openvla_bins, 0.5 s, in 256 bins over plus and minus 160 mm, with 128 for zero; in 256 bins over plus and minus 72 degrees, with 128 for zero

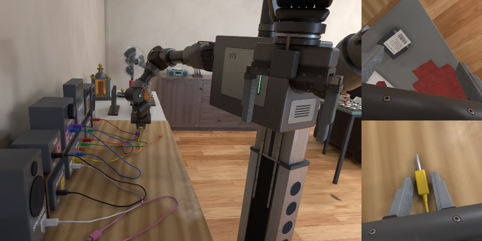R -236 36 1590, -14 51 85, 99 2 15, 29. L 163 4 432, -6 95 30, 77 23 -60, 110. Base. Camera 534, 6 -95 -29

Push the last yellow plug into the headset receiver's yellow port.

128 129 128 128 128 128 0 128 128 128 128 128 128 255 128 128 128
